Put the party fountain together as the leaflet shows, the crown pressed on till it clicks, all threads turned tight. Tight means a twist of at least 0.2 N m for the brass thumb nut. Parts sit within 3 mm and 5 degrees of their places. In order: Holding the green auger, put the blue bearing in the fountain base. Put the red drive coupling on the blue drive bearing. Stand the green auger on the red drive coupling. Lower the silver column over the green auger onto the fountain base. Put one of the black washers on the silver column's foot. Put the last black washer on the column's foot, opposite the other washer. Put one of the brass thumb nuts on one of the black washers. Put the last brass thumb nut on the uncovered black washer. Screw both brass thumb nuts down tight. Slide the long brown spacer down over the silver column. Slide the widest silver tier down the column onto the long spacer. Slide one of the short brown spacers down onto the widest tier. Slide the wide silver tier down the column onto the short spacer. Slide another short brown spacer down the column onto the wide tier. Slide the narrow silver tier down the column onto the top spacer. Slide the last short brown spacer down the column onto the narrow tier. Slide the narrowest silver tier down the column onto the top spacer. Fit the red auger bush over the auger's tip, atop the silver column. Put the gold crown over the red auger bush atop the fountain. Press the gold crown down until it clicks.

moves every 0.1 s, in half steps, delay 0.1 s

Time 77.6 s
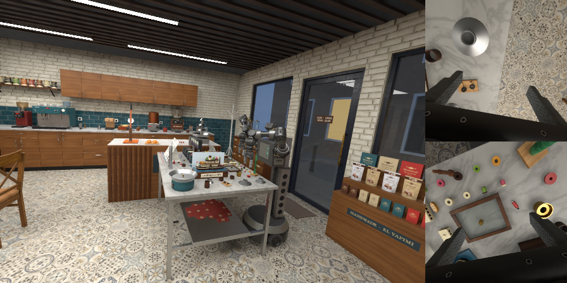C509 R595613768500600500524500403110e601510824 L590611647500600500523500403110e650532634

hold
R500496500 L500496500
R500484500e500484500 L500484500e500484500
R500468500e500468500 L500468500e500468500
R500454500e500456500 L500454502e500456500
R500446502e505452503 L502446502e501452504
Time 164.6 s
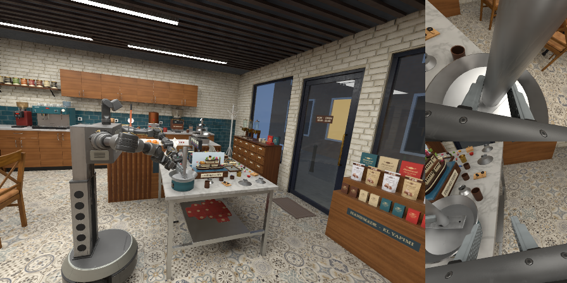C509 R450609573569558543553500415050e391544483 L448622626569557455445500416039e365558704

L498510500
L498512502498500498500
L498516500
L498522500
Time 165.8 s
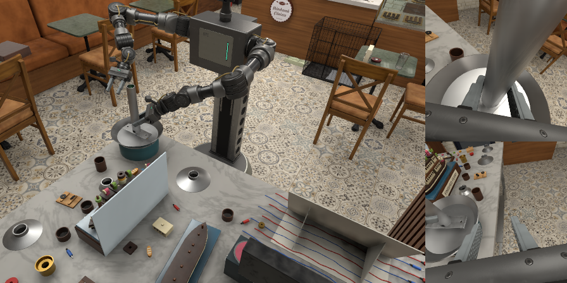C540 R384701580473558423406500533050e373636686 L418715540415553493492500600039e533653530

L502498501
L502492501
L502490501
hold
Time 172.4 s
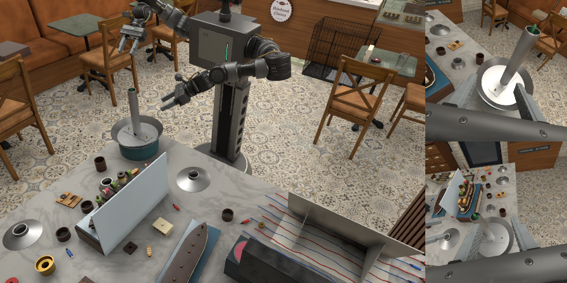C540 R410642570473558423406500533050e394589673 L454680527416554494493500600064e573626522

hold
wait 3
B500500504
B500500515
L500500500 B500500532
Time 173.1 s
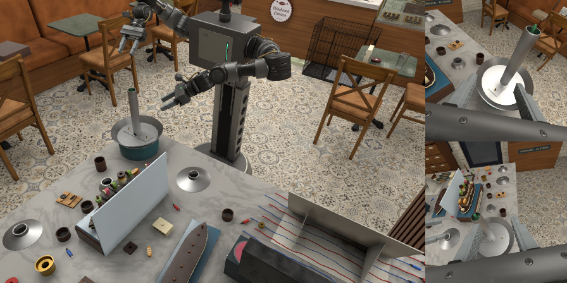C540 R410642570474558423405500532050e394589673 L455680527416554494492500600064e574626522

R504500497 L504500497 B500500549
R507500495 B500500561
L508500497 B500500568
L504500500 B500500571
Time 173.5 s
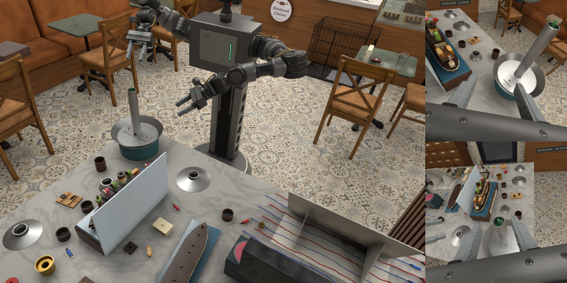C540 R426642553485558420402500518050e394589655 L476680517418554481478500598064e591626529

B500500569
R499498502 B500500562
B500500552
B500500538
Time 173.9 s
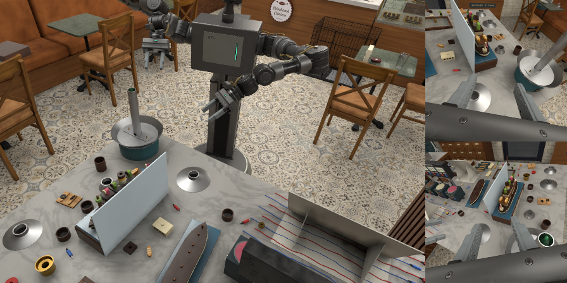C540 R450642534501558418400500499050e399589628 L506680509423554466460500591064e617626543

R496500503 L497500501 B500500521
L495500502 B503500507
R493500505 B510500499
L494500499 B522500499
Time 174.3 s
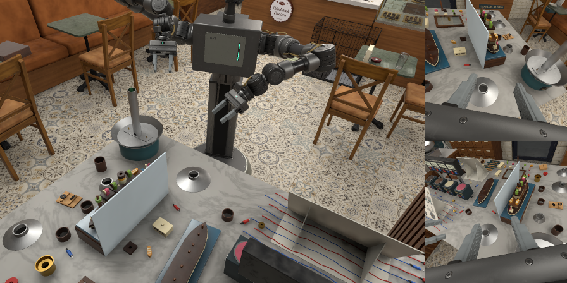C540 R457642530505558419400500493050e402589618 L515680508425554462455500589064e626626550

B534500500
R500506487 B545500501
L501506489 B553500501
B561500501
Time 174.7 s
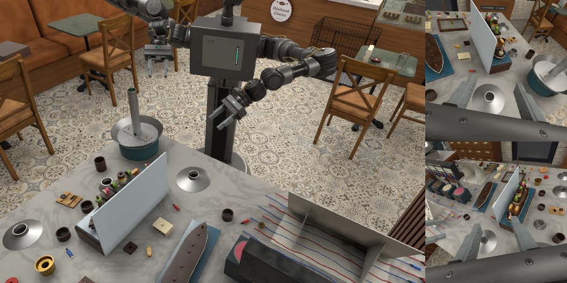C540 R454642515505558418400500493050e400589606 L512680492425554461454500589064e623626537

B564500501
B567500501
B568500501
B567500501
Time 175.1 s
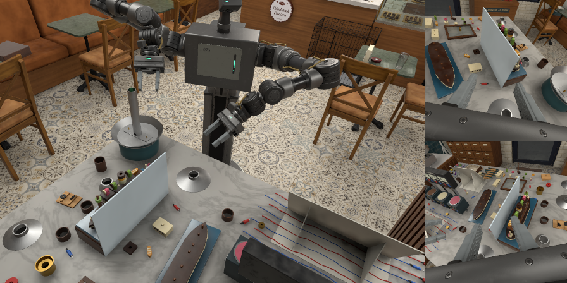C540 R449642488506558419400500493050e395589579 L507680466425554461454500589064e619626511

B563500501
B556500501
B548500501
B538500501
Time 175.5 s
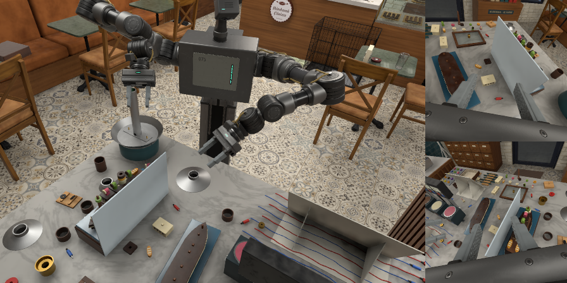C540 R444643462506558419400500493050e390589553 L502680440425554461454500589064e614626485

B527500500
B515500500
B505500499
B500500494
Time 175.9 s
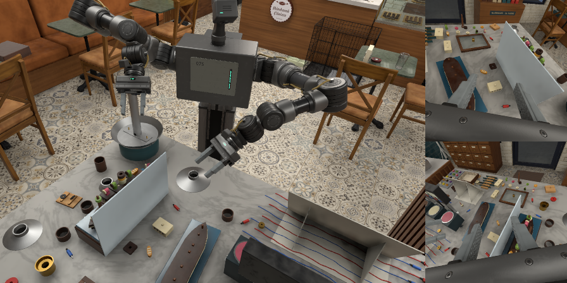C540 R443643452506558419400500493050e388589541 L501680430425554461454500589064e612626473

B499500486
B500500477
B500500470
L495502497 B500500463
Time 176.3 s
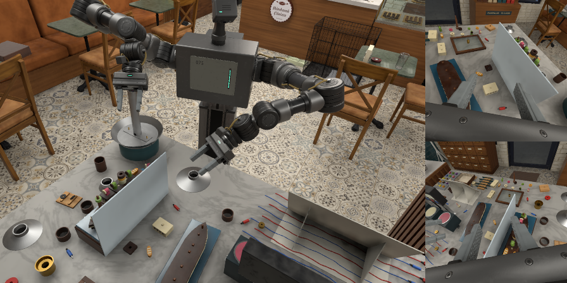C540 R437642457502558418400500497050e386589545 L494679432423554465458500591064e608626470

R497500501 B500500457
B500500450
B500500444
R499500502 L497500501 B500500438
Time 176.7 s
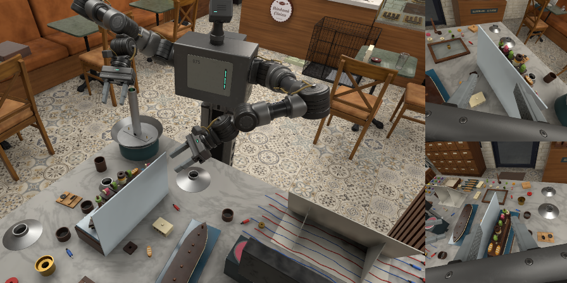C540 R420642468491558419401500510050e382590561 L473680436419554475470500596064e593626460

R497500501 B500500432
B500500428
B500500424
B500500421
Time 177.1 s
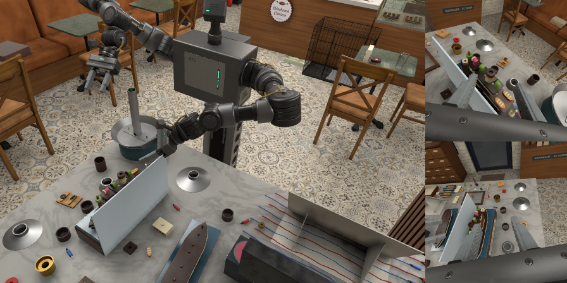C540 R395642493473558423406500533050e380590596 L439680450416554494493500600064e558626445

R501500503 L501498503 B500500418
B500500416
B500500414
B500500413
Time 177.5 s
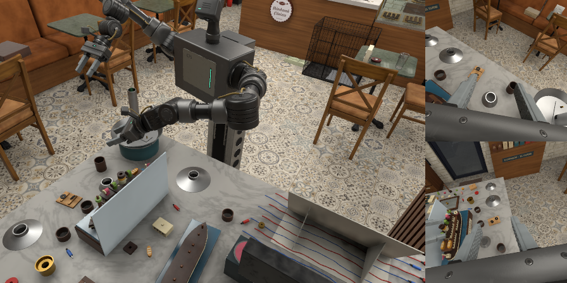C540 R378642522457558430415500552050e383590621 L412680470417554512514500599064e532626440

B500500412
B500500413
B500500415
B500500417
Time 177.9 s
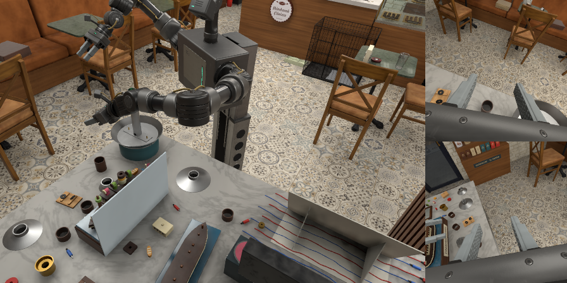C540 R366642559441558443430500572050e396590654 L386680500422554533539500592064e494626441

B500500420
B500500424
B500500428
B500500433
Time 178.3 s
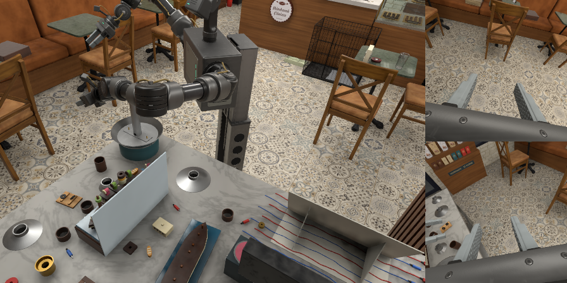C540 R363642594430558458449500586050e415590680 L369680533432554550559500581064e460626450

R501498498 B500500438
B500500443
L502500496 B500500448
R501500498 B500500456
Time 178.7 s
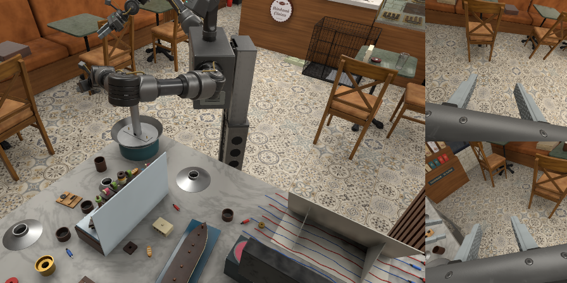C540 R367642621424558471465500594050e434590697 L362680560442554561572500569064e436626463

B500500463
B500500470
B500500478
R499500497 L499500497 B500500486
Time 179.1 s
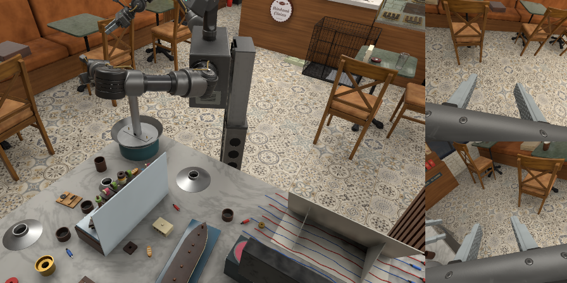C540 R371642637421558479475500597050e446590706 L360680576448554567579500561064e422626473

R498500495 L500500496 B500500493
hold
hold
hold
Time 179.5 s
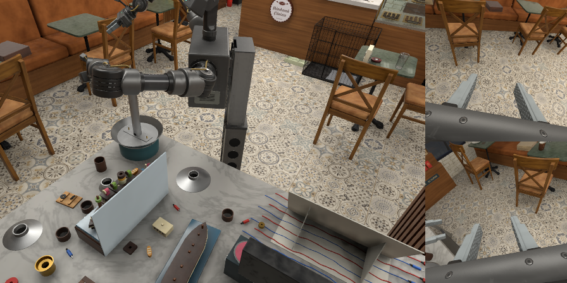C540 R372642639421558481477500597050e449589707 L359680578450554568580500560064e419626475

R501500503
hold
hold
hold
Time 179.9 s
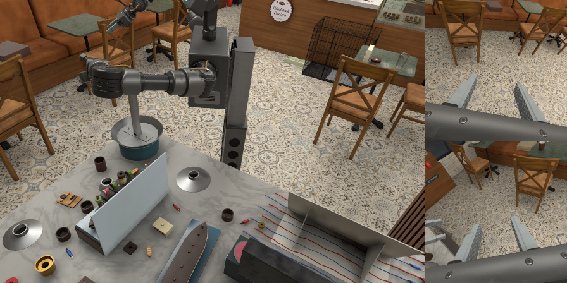C540 R372642639421558481477500597050e449590707 L359680578450554568580500560064e419626475

L500508482496498498469
L501518464494496495500
L502534436488492489500
L503546413482488486500
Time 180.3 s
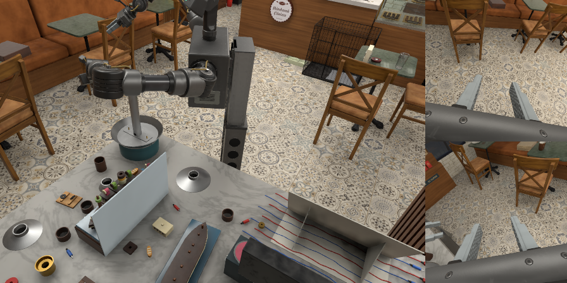C540 R372642639421558481477500597050e449590707 L359682573450557565579500561041e420626474

L505556392480486483500e528492465
L505560383479486480500e528494465
L505562378477484479500e527496467
L505562378477484479500e525498470
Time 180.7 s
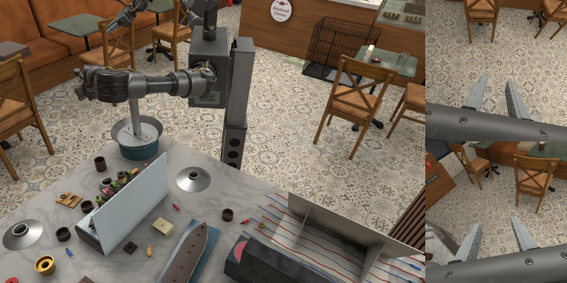C540 R372642639421558481477500597050e449590707 L360694551452571551573500569033e426625467

L507564379478484477500e519504476
L507562379478484477500e517502480
L507562379481484476500e512504486
L507560379481484476500e509510487
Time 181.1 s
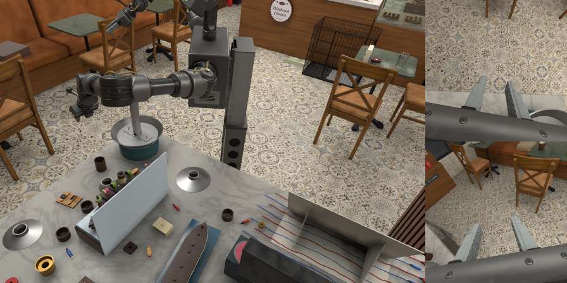C540 R372642639421558481477500597050e449590707 L361707526459585534564500576033e430626461

L507560379481484476500e505526487
L507560379481484476500e500528491
L509560380482486475500e495528497
L509560380483486473500e489530503
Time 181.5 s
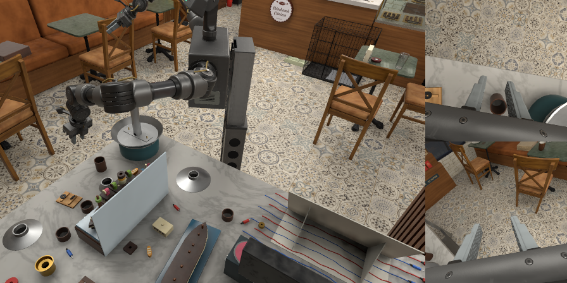C540 R372642639421558481477500597050e449590707 L363719502472594519556500583033e431630458

L509560380484484474500e485536508
L508558382484484474500e479544514
L510558381484484474500
L509556383484484474500e462550539
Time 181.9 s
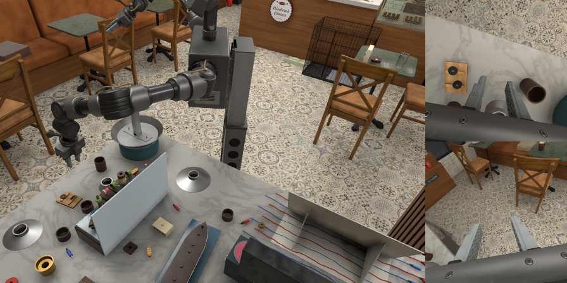C540 R372642639421558481477500597050e449590707 L364731477489599507546499589033e429637460

L507552391486486475500e452554554
L507548404489488478500e448560565
L504532432490492484500e458554568
L503518456494494490500
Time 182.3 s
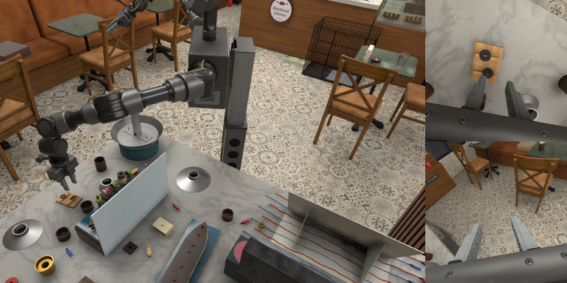C540 R372642639421558481477500597050e449590707 L366742456506600499537499593033e420648470

L500510479496498495500
hold
L500500500
hold
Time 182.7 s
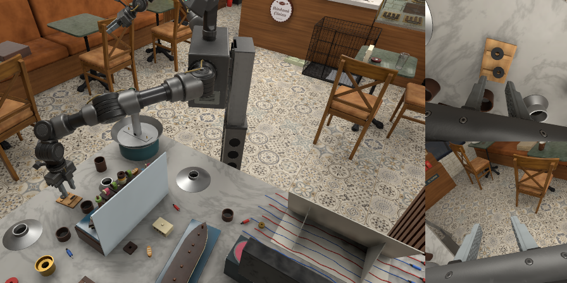C540 R372642639421558481477500597050e449590707 L366744452509600497536500593033e416654477

hold
L498512504
L497524505
L496532507500502500500
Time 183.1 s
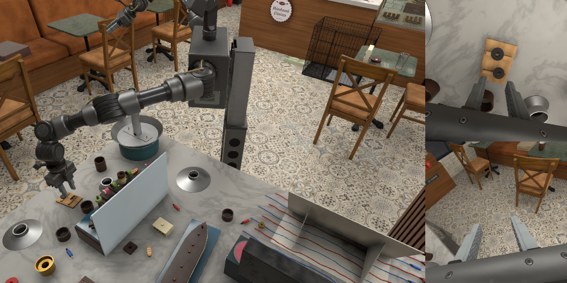C540 R372642639421558481477500597050e449590707 L366745452509600496536500593033e416655477

L495530504
L498526504
L499522502
L500518500
